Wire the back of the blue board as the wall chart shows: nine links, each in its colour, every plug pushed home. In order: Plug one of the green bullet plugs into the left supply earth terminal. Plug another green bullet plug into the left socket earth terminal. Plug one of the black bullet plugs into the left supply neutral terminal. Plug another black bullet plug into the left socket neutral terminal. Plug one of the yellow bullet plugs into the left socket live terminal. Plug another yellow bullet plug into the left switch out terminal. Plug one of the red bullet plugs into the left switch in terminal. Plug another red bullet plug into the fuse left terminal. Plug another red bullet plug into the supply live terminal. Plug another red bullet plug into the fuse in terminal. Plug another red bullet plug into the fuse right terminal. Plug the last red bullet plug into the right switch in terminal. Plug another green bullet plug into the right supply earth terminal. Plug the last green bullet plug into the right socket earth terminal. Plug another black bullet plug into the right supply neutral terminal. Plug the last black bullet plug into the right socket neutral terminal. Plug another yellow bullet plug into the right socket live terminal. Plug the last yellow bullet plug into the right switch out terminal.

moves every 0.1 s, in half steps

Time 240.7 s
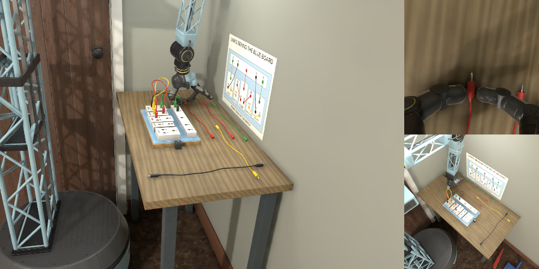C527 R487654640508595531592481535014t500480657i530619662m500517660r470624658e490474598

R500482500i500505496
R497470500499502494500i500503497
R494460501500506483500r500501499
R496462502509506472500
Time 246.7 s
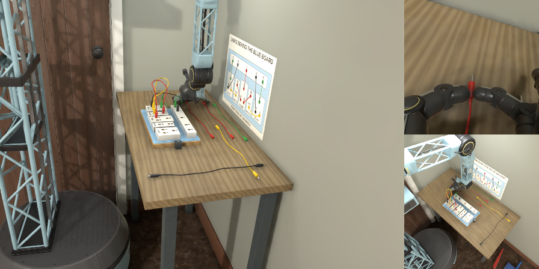C527 R488652640477570568588486544003t500486658i530600674m500512661r470610669e494489581

R502470491t500514491m500477484
R505464486t500510494i500496502m500482489r500497502
R507470488t500507496i500497501m500487493r500495503
R502484494m500487492r500496502
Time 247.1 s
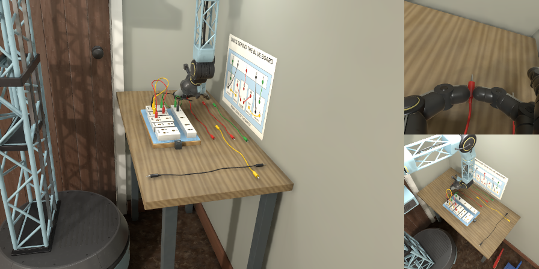C527 R489646637477570568589487544003t500485658i530595676m500512661r470605672e494483581

Rr500499500
Ri500499500r500499500
Rr500497502
R502486494498500499500
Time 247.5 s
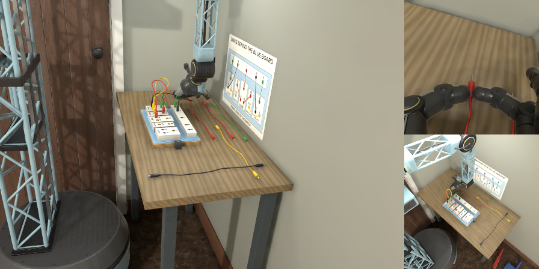C527 R488646637476570568588487545003t500485658i530594677m500512661r470603673e494482581

R505460486492500497500r500496502
R507434478488500496500r500499500e500412490
R509412472485500494500t500508495m500486491e496390485
R509402464482500494500i500501500r500499500e487374500
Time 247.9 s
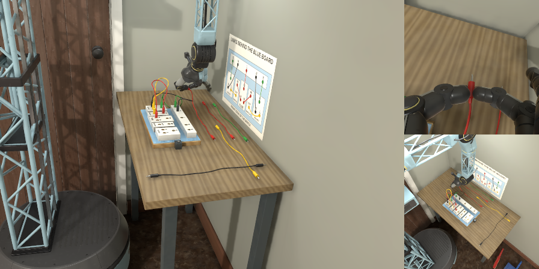C527 R490630632480577561588487545003t500485658i530594677m500512661r470600674e494466579

R512398461480500493500t500510494m500483489r500497501e477370518
R511400458479498492500t500511493m500481487e468372526
R514400451478498493500t500513492m500479485r500496501e460374530
R518402436476498492500t500514490m500477483r500497501
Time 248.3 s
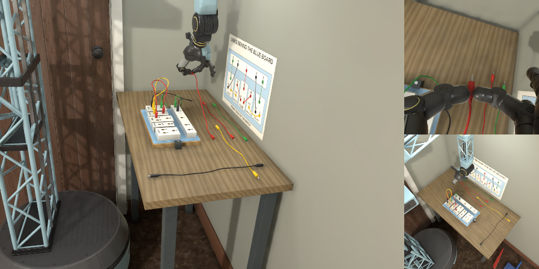C527 R493609621485586548587489547003t500485658i530595676m500512661r470596676e488438582

R520406423473498490500t500515490m500475482
R524410411471498488500
R527416400468500489500
R531422393468500489500e442418534
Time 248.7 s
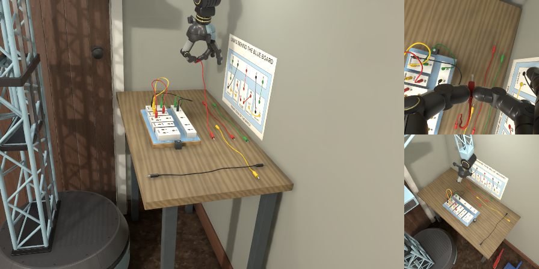C527 R499591601493595529586491550003t500485658i530595676m500512661r470595676e476415588

R529424392470498487500
R530424390470498487500
R529424389468498486500
R530428390468498486500e450456540
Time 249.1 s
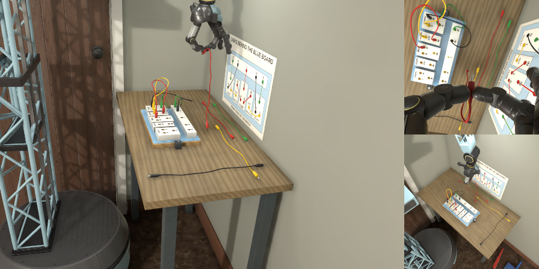C527 R505575576503600508585493553003t500485658i530595676m500512661r470595676e464400593

R530434387465498486500e458466539
R531444383462498484500
R528460386460498480500
R525478394458496479500
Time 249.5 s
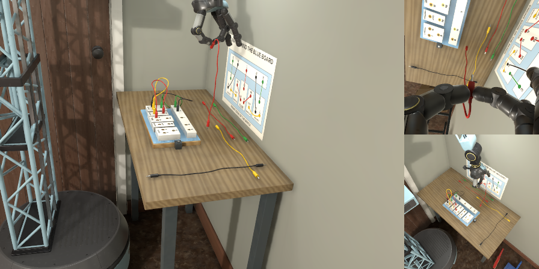C527 R512564552516597483583496555003t500485658i530595676m500512661r470595676e458394597

R523500402460498480500
R519532414468498483500e540532463
R517558428472498484500e560548443
R514588451478498486500e574574445
